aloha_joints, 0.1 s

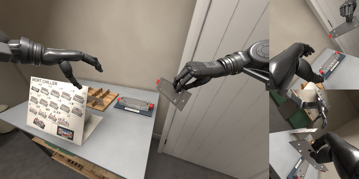R joints 116 60 -75 95 -36 65 118, 503 -166 301, 26 47 -85, -11 88 46, 0, tips 15 41 124, 24 53 125, 7 53 125, -10 42 56, -22 42 51. L joints 108 58 -52 106 98 -67 9, 524 178 339, 29 -32 -90, -65 63 -43, 84, tips 15 3 124, 21 -96 125, 4 -97 125, -12 -97 122, -28 -97 106. Torso joints 143. Base. Head 1 18. Camera 206 1 479, 85 1 -52, 1 -100 0
[1.880, 1.014, -0.906, 1.846, 1.713, -1.173, 0.157, 0.88, 0.015, 0.003, 0.124, 0.021, -0.096, 0.125, 0.004, -0.097, 0.125, -0.012, -0.097, 0.122, -0.028, -0.097, 0.106, 2.020, 1.053, -1.312, 1.652, -0.631, 1.130, 2.065, 0.00, 0.015, 0.041, 0.124, 0.024, 0.053, 0.125, 0.007, 0.053, 0.125, -0.010, 0.042, 0.056, -0.022, 0.042, 0.051, 0.143, 0.000, 0.000, 0.000, 0.011, 0.319]

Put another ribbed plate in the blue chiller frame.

[1.767, 0.917, -0.864, 1.817, 1.728, -0.965, -0.001, 0.88, 0.015, 0.003, 0.124, 0.020, -0.096, 0.125, 0.004, -0.097, 0.125, -0.012, -0.097, 0.122, -0.028, -0.097, 0.106, 1.954, 0.892, -1.277, 1.536, -0.517, 1.100, 1.901, 0.00, 0.019, 0.081, 0.099, 0.019, 0.033, 0.115, 0.004, 0.030, 0.109, -0.011, 0.043, 0.056, -0.022, 0.042, 0.051, 0.142, 0.000, 0.000, 0.000, 0.011, 0.320]
